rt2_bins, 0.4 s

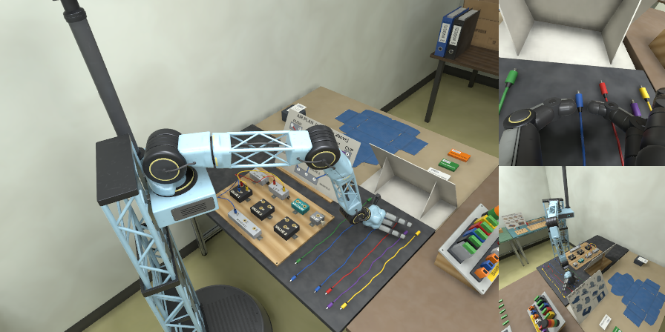R 927 -50 14, 76 12 -64, 28 -95 15, 17, tips 0 -21 158, 30 125 157, 0 19 160, -30 123 159. Camera 99 -960 1393, 17 74 -66, 94 -32 -11

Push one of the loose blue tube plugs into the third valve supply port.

0 130 128 121 128 128 128 227 128 128 128 128 128 128 128 128 128 128 129 127
